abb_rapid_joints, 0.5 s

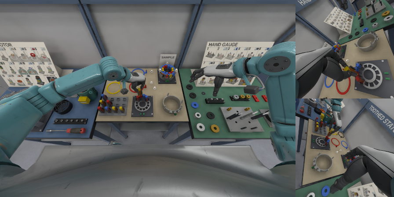R joints 21 45 -2 130 68 -94 -5, 388 -254 252, 0 0 -100, 71 71 0, 96, tips 15 -12 123, 21 106 124, 4 106 125. L joints 58 34 -69 109 52 -63 16, 446 47 155, 0 0 -100, -60 80 0, 3, tips 15 -32 124, 16 -56 125, 7 -44 63. Torso joints 392. Base. Camera 110 0 612, 51 0 -86, 0 -100 0
T_ROB_R: MoveAbsJ [21.3,45.2,-1.5,130.1,68.0,-93.7,-5.2], vmax, fine, tool0;
T_ROB_R: g_MoveTo 96.0;
T_ROB_R: Set_thumb [15.2,-12.0,123.1];
T_ROB_R: Set_index [21.2,105.7,124.2];
T_ROB_R: Set_middle [4.1,106.3,125.3];
T_ROB_L: MoveAbsJ [58.0,33.6,-69.0,108.7,52.1,-62.7,16.1], vmax, fine, tool0;
T_ROB_L: g_MoveTo 3.2;
T_ROB_L: Set_thumb [15.1,-31.9,124.0];
T_ROB_L: Set_index [16.1,-55.7,125.3];
T_ROB_L: Set_middle [6.7,-44.4,63.3];
Set_torso [391.6];
Set_base [0.0,0.0,0.0];

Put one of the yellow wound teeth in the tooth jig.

T_ROB_R: MoveAbsJ [21.3,45.2,-1.5,130.2,68.0,-93.7,-5.2], vmax, fine, tool0;
T_ROB_R: Set_thumb [15.0,-12.0,123.1];
T_ROB_R: Set_index [21.2,105.6,124.3];
T_ROB_R: Set_middle [4.0,106.3,125.3];
T_ROB_L: MoveAbsJ [58.0,22.3,-74.3,92.4,65.1,-55.1,-12.8], vmax, fine, tool0;
T_ROB_L: g_MoveTo 0.0;
T_ROB_L: Set_thumb [16.3,-43.8,120.5];
T_ROB_L: Set_index [18.1,-45.2,121.4];
T_ROB_L: Set_middle [6.7,-44.3,62.8];
